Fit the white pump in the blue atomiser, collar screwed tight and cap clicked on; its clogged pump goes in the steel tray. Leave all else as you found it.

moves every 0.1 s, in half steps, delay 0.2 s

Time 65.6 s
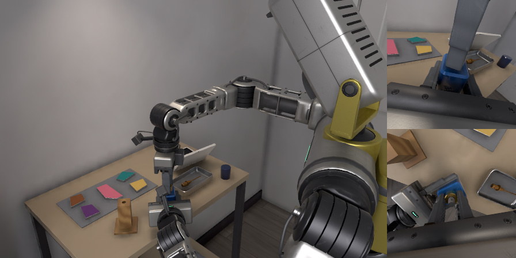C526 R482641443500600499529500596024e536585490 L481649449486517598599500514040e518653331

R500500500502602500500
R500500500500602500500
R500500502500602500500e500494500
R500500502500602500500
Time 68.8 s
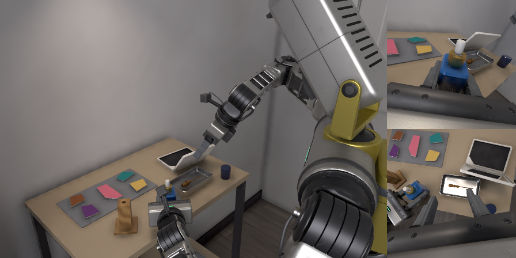C526 R504625471443581511519501598060e580578519 L481649449486517598599500514040e518654331

R522516538500438520500
R541516528498442520500
R551516513496450520500
R558516504496454518500
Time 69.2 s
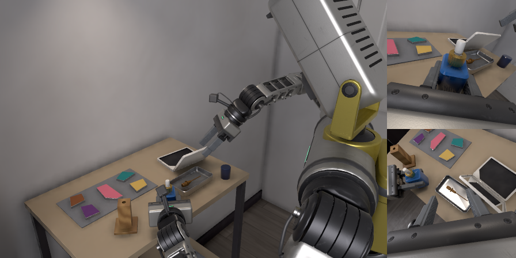C526 R509628478433573486480501598060e609586520 L481649449486517598599500514040e518654331

R563522515497466514500
R565532531499482508500
R564548541500492502500
R556560546e554508467
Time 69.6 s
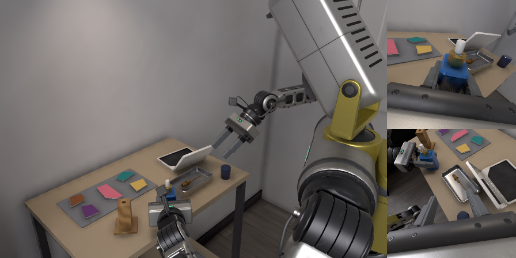C526 R522633481432565467457500590060e630589513 L481649449486517598599500514040e518654331

R535558534
R514546516
R503528506
hold
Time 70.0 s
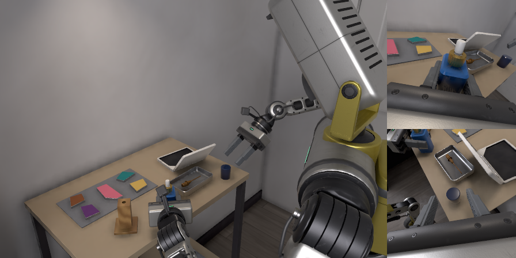C526 R531645488432565466456500590060e637590509 L481649449486517598599500514040e518654331

hold
hold
R485522492
R473544485
R469544485
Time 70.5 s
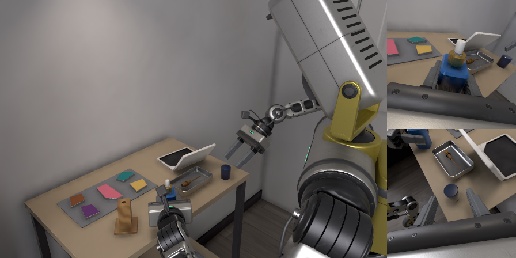C526 R529648488432565466456500590060e635590511 L481649449486517598599500514040e518654331

R475532487
R485516492
R496506498
hold
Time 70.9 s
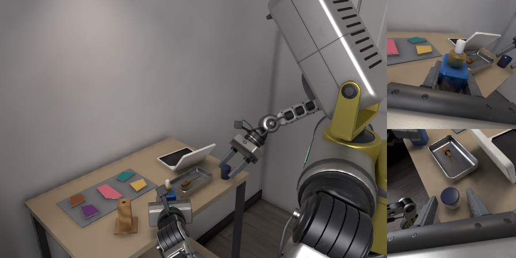C526 R524655485433565466455500589060e627591515 L481649449486517598599500514040e518654331

R500500500500500500460
R500500500500500500460
R500500500500500500460
R500500500500500500490
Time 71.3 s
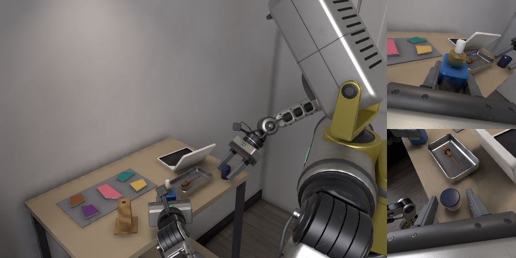C526 R524655485432565466456500590033e626591515 L481649449486517598599500514040e518654331

R500500500500500500490
R500500500500500500490
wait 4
R496480498
R491458491
R469442471
R447438448
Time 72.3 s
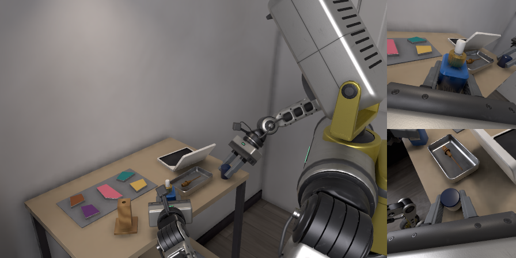C526 R523652485432565466456500590033e627590515 L481649449486517598599500514040e518654331

R431438432e416488530
R425442426e395480527
R422446421e382478518
R420452421e374478509
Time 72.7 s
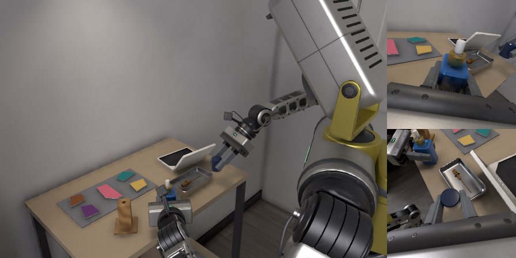C526 R509638471433566466455500589033e610588520 L481649449486517597599500514040e518653331

R418456421e372478497
R418462419e373480485
R421472423e378486471
R431482430e397490467
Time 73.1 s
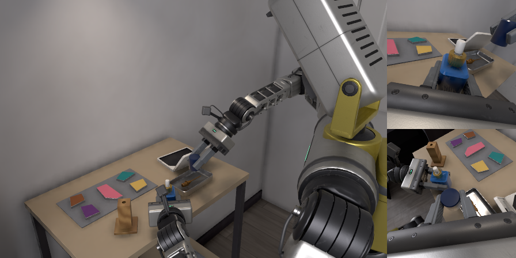C526 R491628454433566466456500590033e582583519 L481649449486517598599500514040e518653331

R453500451
R471512471
R487512489
hold
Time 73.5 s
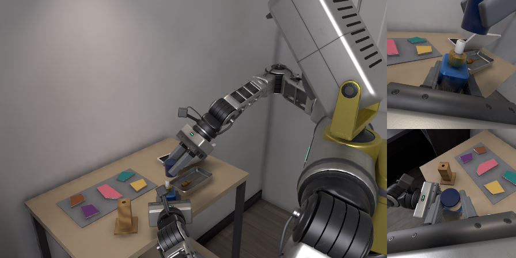C526 R480627443432566466456500590033e565583514 L481649449486517598599500514040e518654331

hold
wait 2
R502502500
hold
hold
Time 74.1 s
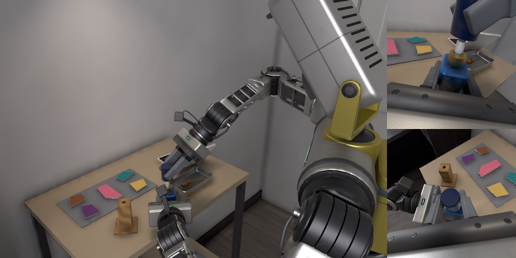C526 R479628442432565466456500590033e565583514 L481649449486517598599500514040e518654331

hold
R500520500
R500540500
R500544500
R500540498
